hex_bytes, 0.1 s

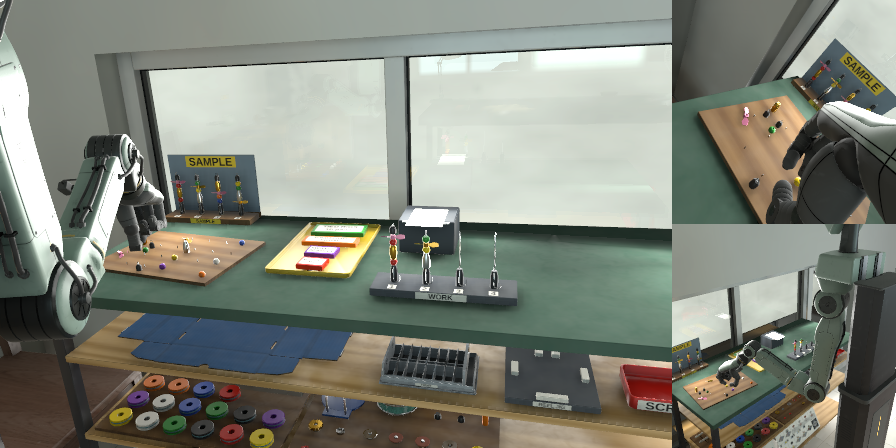R -435 403 1108, 0 100 5, -6 -5 100, 6, tips 22 38 129, 24 75 131, 8 52 90, -14 48 79. Base. Camera 466, -2 32 95, 100 6 0

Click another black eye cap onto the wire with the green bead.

82C801856800800800F31800800800800800800800800800800800800800800800
